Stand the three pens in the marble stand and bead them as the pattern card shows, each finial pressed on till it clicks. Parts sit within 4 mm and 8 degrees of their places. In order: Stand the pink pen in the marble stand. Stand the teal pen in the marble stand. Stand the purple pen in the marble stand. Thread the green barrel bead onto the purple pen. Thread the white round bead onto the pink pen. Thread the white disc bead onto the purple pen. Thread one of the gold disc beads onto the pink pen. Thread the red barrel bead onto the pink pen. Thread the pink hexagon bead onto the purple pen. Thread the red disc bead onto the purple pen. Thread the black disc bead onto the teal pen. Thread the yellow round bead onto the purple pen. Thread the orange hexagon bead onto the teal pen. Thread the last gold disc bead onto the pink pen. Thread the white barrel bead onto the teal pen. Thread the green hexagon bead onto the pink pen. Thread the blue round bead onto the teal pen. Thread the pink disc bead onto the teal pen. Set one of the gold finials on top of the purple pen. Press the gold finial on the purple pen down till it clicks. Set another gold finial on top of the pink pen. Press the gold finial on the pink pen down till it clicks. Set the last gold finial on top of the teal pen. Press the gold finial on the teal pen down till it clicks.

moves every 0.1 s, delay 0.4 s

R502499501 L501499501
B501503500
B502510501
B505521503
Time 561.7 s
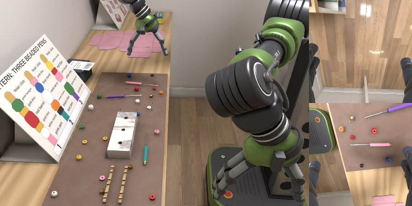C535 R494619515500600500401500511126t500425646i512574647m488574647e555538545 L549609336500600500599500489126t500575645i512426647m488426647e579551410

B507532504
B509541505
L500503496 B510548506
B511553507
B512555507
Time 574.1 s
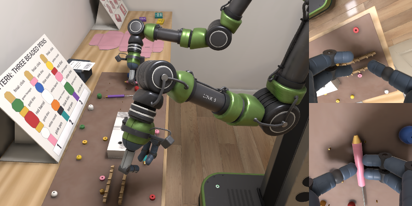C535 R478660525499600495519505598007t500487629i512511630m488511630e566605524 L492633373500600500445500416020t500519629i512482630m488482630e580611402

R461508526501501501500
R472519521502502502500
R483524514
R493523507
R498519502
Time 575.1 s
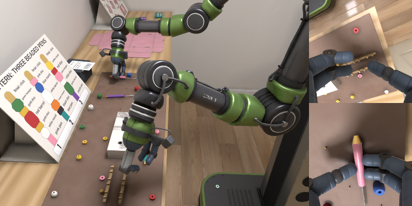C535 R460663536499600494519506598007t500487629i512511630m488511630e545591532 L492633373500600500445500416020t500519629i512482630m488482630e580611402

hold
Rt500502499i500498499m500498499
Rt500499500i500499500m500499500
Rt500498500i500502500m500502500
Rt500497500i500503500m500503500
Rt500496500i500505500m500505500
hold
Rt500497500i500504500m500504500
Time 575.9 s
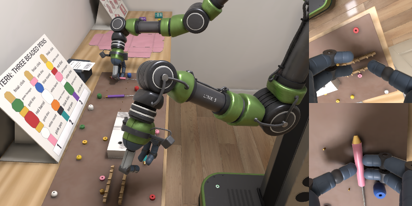C535 R460663536499600495519505598008t500486629i512511630m488511630e545590532 L492633373500600500445500416020t500519629i512482630m488482630e580611402

Ri500504501m500504501
Rt500498500
Rt500499500
R501496500t500501500
R501488500
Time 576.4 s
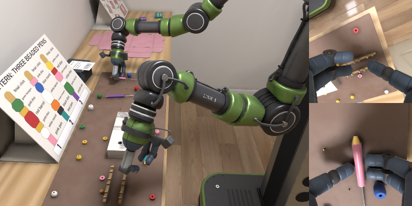C535 R460663536499600495519505598016t500482628i512515629m488515629e545590532 L492633373500600500445500416020t500519629i512482630m488482630e580611402

R501481500502498502500
R500475499504494504500
R497473497510485508500t500499501
R491472496517473514500
R486474495523463518500
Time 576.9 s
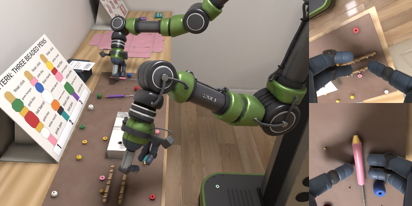C535 R460661537499600495518505598019t500482628i512518630m488518630e546591532 L492633373500600500445500416020t500519629i512482630m488482630e580611402

R483475495526455520500
R484477496527451519500
R486478498527449517500
R490478501527447513500 L501499500
R494478503526446510500
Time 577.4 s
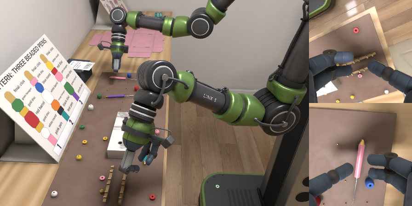C535 R455651536477596513482482597020t500481629i512518630m488518630e549595527 L492633373500600500445500416020t500519629i512482630m488482630e580611402

R499478505525445506500
R505479506524444503500
R510481507523444499500
R515484507523443495500
R519490507522444491500
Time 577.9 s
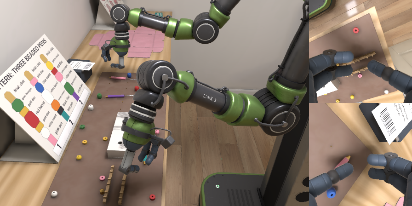C535 R450641536446582517432445548020t500481629i512518630m488518630e553598522 L492633373500600500445500416020t500519629i512482630m488482630e580611402

R521497505521444486500
R521504502521445482500
R520511499521446478500
R517519496520448475500
R513525493520450472500
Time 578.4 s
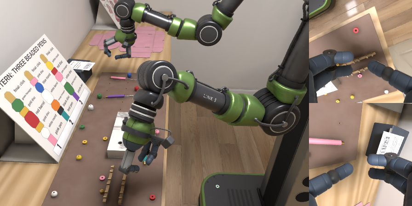C535 R455636538443582500420445475020t500481629i512518630m488518630e555599522 L492633373500600500445500416020t500519629i512482630m488482630e580611402

R509529492518455471500
R506529492517462472500
R504527494513472478500
R502522496508483487500
R502516498504492494500
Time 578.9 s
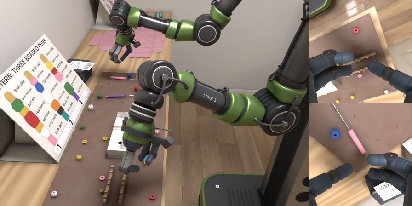C535 R462643538477597494452483414020t500481629i512518630m488518630e553598519 L492633373500600500445500416020t500519629i512482630m488482630e580611402

hold
hold
hold
hold
hold
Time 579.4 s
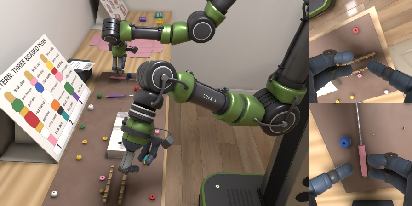C535 R464653536502600505481505402020t500481629i512518630m488518630e546593515 L492633373500600500445500416020t500519629i512482630m488482630e580611402

hold
R500499500
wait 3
R501506499500499500500
R501512499500498500500
R501521499
R501524499
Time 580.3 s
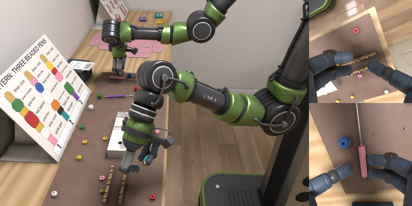C535 R463653536501600505481505402020t500481629i512518630m488518630e546593515 L492633373500600500445500416020t500519629i512482630m488482630e580611402

R501522499500499501500
R501517499
R501510500
hold
hold
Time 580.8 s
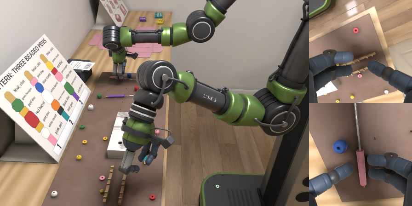C535 R463660535502600505482505402020t500481629i512518630m488518630e545593515 L492633373500600500445500416020t500519629i512482630m488482630e580611402

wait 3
Rt500505500i500495500m500495500
hold
Rt500505500
Rt500505500i500495500m500495500
Rt500505500i500495500m500495500
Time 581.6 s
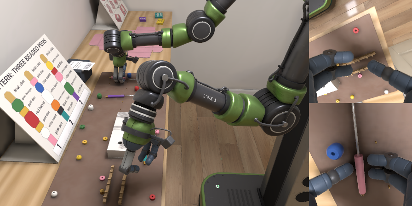C535 R463663535501600505483505402020t500481629i512518630m488518630e545593515 L492633373500600500445500416020t500519629i512482630m488482630e580611402

Rt500499500i500500501
Rt500502498i500500499m500500499
Rt500504497i500498498m500499498
Rt500506497i500497498m500498498
hold
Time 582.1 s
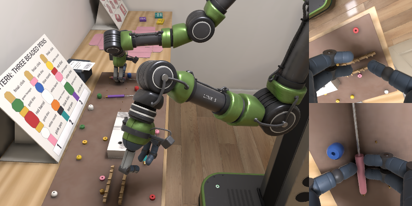C535 R463663535501600505483505402008t500487630i512512631m488512631e545593515 L492633373500600500445500416020t500519629i512482630m488482630e580611402

Rm500496499
Ri500496499
Ri500496498
hold
hold
R501492500
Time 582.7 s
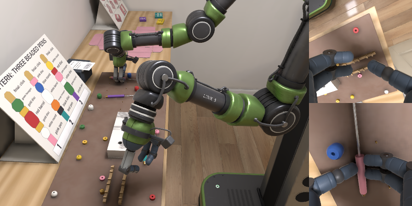C535 R463663535501600505483505402007t500488629i512512630m488512630e545593515 L492633373500600500445500416020t500519629i512482630m488482630e580611402

R501484499499500500500
R501473494496500502500
R500466485492500504500
R500461468482501508500
R500461451473503512500
R501463439464505514500
R503466432458508515500
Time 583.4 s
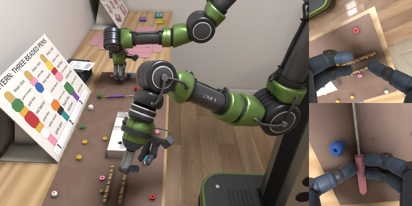C535 R463658534500600503483503402007t500488629i512512630m488512631e547594515 L492633373500600500445500416020t500519629i512482630m488482630e580611402

R505469428454511513500
R506471427451514511500
R507473426448517507500
R508474425446520504500
R510475424445523498500
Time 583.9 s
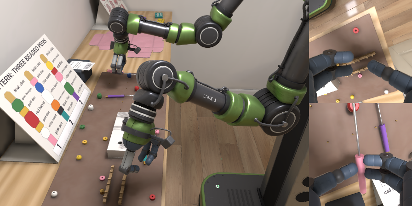C535 R463645515484594469481466408007t500488629i512512630m488512631e554599515 L492633373500600500445500416020t500519629i512482630m488482630e580611402

R511476423445525493500
R511478422445526487500
R511480421446526483500t500504498m500496497
R511482420447526478500
R512485419449525473500
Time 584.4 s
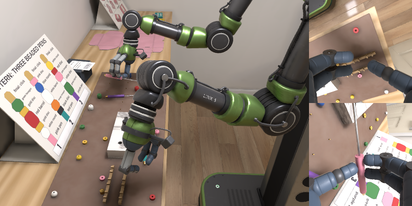C535 R466632480460546420467412466007t500488629i512512630m488512631e569606516 L492633373500600500445500416020t500519629i512482630m488482630e580611402

R511489418451523469500
R510495419454521467500
R509504423458519466500
R507514431463516467500
R505525449471512472500
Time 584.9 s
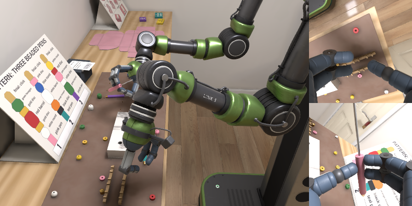C535 R469623447436501423446429544007t500488629i512512630m488512630e582610511 L492633373500600500445500416020t500519629i512482630m488482630e580611402

R503533467479508479500
R502535484488505487500
R502530494
R502519499
hold
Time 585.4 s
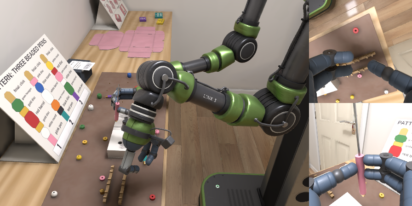C535 R472624421419497441442485580007t500488629i512512630m488512630e583610505 L492633373500600500445500416020t500519629i512482630m488482630e580611402

hold
hold
hold
R500505502500500501500
R500510503
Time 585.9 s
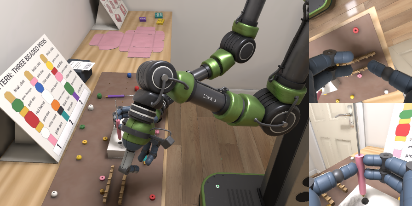C535 R472635417417500445445500583007t500488629i512512630m488512630e581609503 L492633373500600500445500416020t500519629i512482630m488482630e580611402

R501514503
R501515502500500501500
R502515501
R501515501
R501515501
R501515501
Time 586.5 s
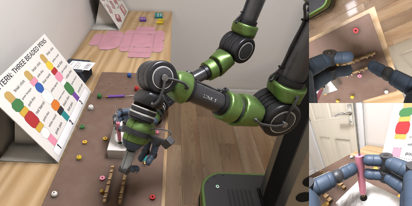C535 R472638417417500445445499583007t500488629i512512630m488512630e580609502 L492633373500600500445500416020t500519629i512482630m488482630e580611402

R501511501
hold
hold
hold
hold
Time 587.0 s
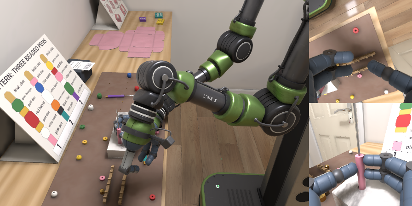C535 R472645417417499445445499583007t500488629i512512630m488512630e577608501 L492633373500600500445500416020t500519629i512482630m488482630e580611402

Rt500502499i500498499m500498499
Rt500500499i500499500m500499500
Rt500498500i500502500m500502500
Rt500497500i500503500m500503500
Rt500497500i500504500m500504500
Rt500492500i500508500m500508500
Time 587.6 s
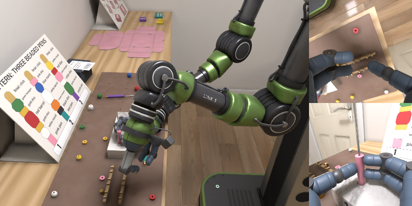C535 R472646417417499445445499583007t500487629i512512630m488512630e576607500 L492633373500600500445500416020t500519629i512482630m488482630e580611402

hold
hold
hold
Rt500499500
Rm500501500
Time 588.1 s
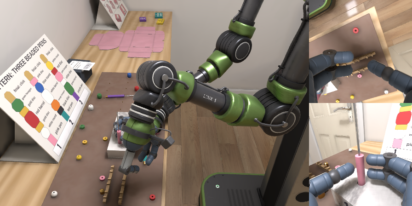C535 R472646417417499445445499583023t500480629i512519630m488519630e576607500 L492633373500600500445500416020t500519629i512482630m488482630e580611402

hold
R502495501i500501500
R504487502
R506475503 L501495501500501500500
R509463505 L501487501
R509459507503497507500 L502479507500505500500
R508464510508492517500 L502476517500510500500
R505472514515485530500 L503483533500519499500
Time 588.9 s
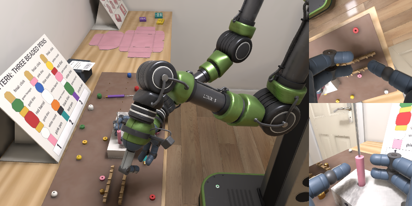C535 R472645418417499445445499583028t500477629i512522630m488522630e577608501 L492633373500600500445500416020t500519629i512482630m488482630e580611402

R503478518520479541500 L503497551499528499500
R501483523524475548500 L504516562499536500500
R501487526526472551500 L503534567499542502500
R500490528527471551500 L504549562500543503500
R499492528528470550500 L505559554500541504500
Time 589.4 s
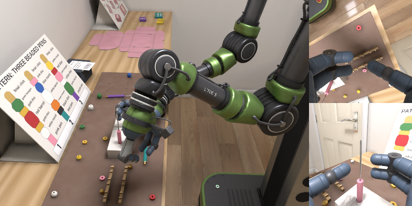C535 R475631420422491438440484578028t500477629i512522630m488522630e583610505 L492626377500600500437500422020t500519629i512482630m488482630e579611402

R498495527530469549500 L505557539500533504500
R497497526531468548500 L504548523501522504500
R497498525533468547500 L502533510
R497499525535468545500
R497500525537469544500
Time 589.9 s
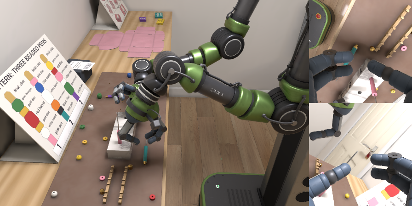C535 R476625430469478407456417534028t500477629i512522630m488522630e566605507 L493642404498600498404497472020t500519629i512482630m488482630e595612405

R498502524539470543500
R499503523542471541500 L502500500
R500504523545472539500
R500505523548474536500
R502506524551476533500
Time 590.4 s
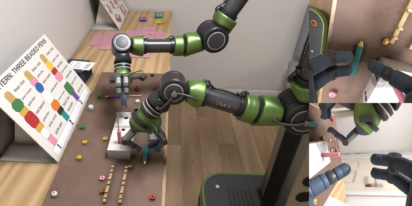C535 R476626439513514402508401487028t500477629i512522630m488522630e555599507 L493653408495600499401495485020t500519629i512482630m488482630e599612404

R503507526553480529500
R505507529554484525500
R506505530548489520500
R506502527536494513500
R504500520522497508500
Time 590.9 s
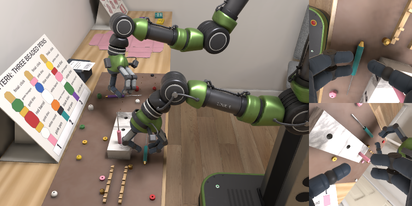C535 R475631451518582446570451449028t500477629i512522630m488522630e557599498 L493653408495600499401495485020t500519629i512482630m488482630e599612404

R503500511511499504500
hold
hold
hold
hold
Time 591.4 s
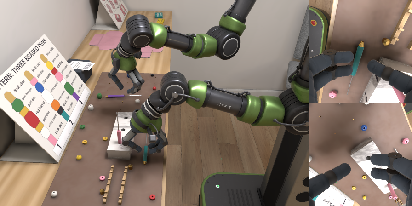C535 R476633463501600498583498445028t500477629i512522630m488522630e564601494 L493653407495600500401495485020t500519629i512482630m488482630e599612404

hold
hold
R501500501 L502498501
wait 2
L501499500
hold
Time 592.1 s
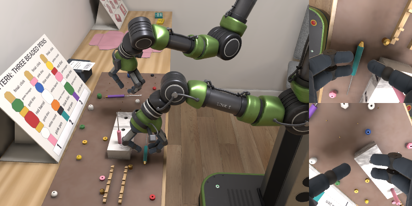C535 R476633464500600500583500445028t500477629i512522630m488522630e564601494 L493653407495600500401495485020t500519629i512482630m488482630e599612404

hold
L500506501500501500500
L500513501
L500522501499502500500
L500526501
L500524501
L500518501
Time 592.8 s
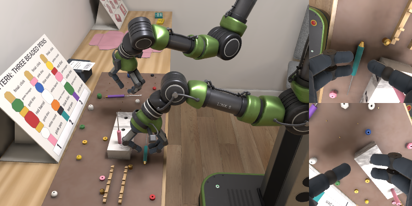C535 R476633464500600500583500445028t500477629i512522630m488522630e564601494 L493654408495600500401495486020t500519629i512482630m488482630e599612404

L501510501
hold
L501501501
hold
hold
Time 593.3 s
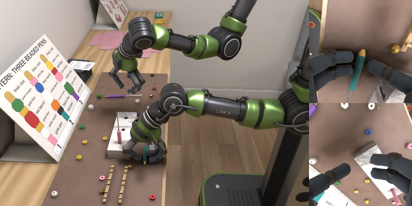C535 R476633464500600500583500445028t500477629i512522630m488522630e564601494 L493663408495600499401495487020t500519629i512482630m488482630e599612404

hold
Lt500495500i500504500m500504500
L501500500
Li500504500m500504500
Lt500495500i500504500m500504500
Li500504500m500504500
Lt500500501i500504500m500500501
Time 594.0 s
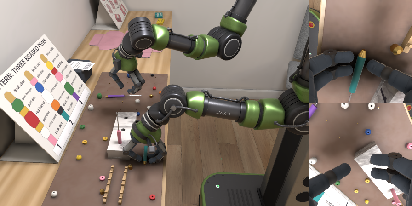C535 R476633464500600500583500445028t500477629i512522630m488522630e564601494 L493663408495600499401495487016t500517629i512483630m488483630e600612404

Lt500499500i500500501m500501500
Lt500497498i500501499m500502499
Lt500495497i500502498m500503498
Lt500494497i500503498m500504498
hold
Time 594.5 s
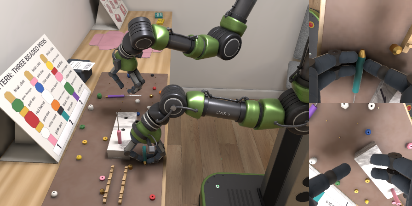C535 R476633464500600500583500445028t500477629i512522630m488522630e564601494 L493663408495600499401495487009t500513630i512488631m488486631e600612404

Li500504498
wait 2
L501494500
L501487499500499500500
L501479494501494500500
L502476488501489501500
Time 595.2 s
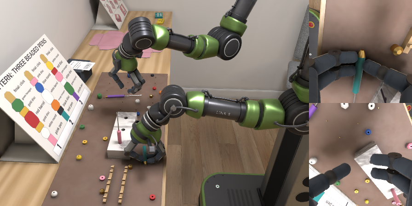C535 R476633464500600500583500445028t500477629i512522630m488522630e564601494 L493663408495600499401495487007t500511629i512488630m488487630e600612404

L503482479501483501500
L504493474500481500500
L504507475499482499500
L503516481499486499500
L502519490
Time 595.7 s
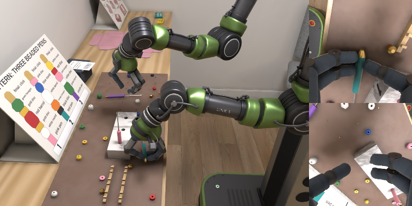C535 R476633464500600500583500445028t500477629i512522630m488522630e564601494 L493658405495600499402495480007t500511629i512488630m488487630e600612404

L502517496499496500500
L502511499
hold
hold
L501500501
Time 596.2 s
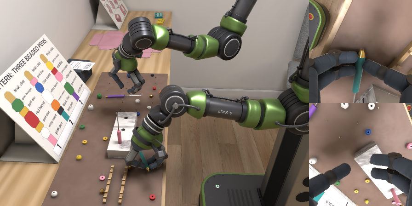C535 R476633464500600500583500445028t500477629i512522630m488522630e564601494 L494660397496600498408495461007t500511629i512488630m488487630e599612405

hold
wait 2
Rt500504500i500496500m500497500 Lt500497499i500503499
Rt500501500i500499500m500499500 Lt500499500i500501500m500501500
Rt500503498i500497499m500498499 Lt500501500i500499500m500499500
Rt500501500i500500501m500500501 Lt500502500i500498500m500498500
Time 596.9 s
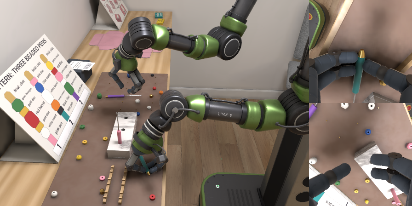C535 R476633464500600500583500445025t500479629i512521630m488521630e564601494 L495663397496600498409495460007t500511629i512488630m488487630e600612405

Rt500502500i500498500m500499500 Lt500503500i500496500m500496500
Rm500498501 Lt500504500i500495500m500495500
Rm500499500 Lt500504500i500496500
Rt500500501i500499500m500499500 Lt500504500m500496500
Rm500499500 Lt500503500i500498500m500497500
Lt500501500
Lm500498501
Lt500499500
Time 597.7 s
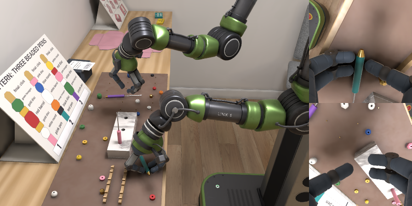C535 R476633464500600500583500445021t500481629i512519630m488519630e564601494 L495663397496600498408495460016t500516629i512483630m488483630e600612405

L501498500
L501491500
L501483500501499501500i500501500
L500477500505495501500t500501500m500502500
L500476499511489502500t500502500
L500476496521478502500
L499476494530468502500i500500501
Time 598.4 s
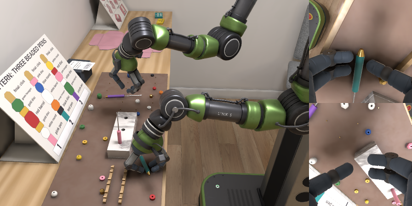C535 R476633464500600500583500445020t500481630i512518630m488518630e564601494 L495662397496600498409495460020t500517629i512482630m488479631e600612405

L497477491537459502500t500501501
L497479489540454501500
L496481488541451500500
L496483487540449498500
L495485488539449497500
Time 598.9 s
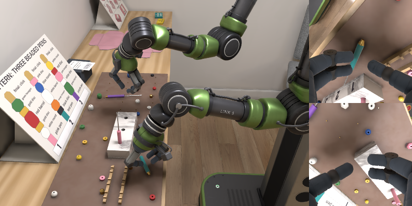C535 R476633464500600500583500445020t500481630i512518630m488518630e564601494 L494652396489596525426509433020t500519629i512482631m488482630e598612405

L495486488537448495500
L495488489536447494500
R502498501 L495488489535447493500
R502491501 L495489489534446492500
R502483499500498500500 L494489489533446490500
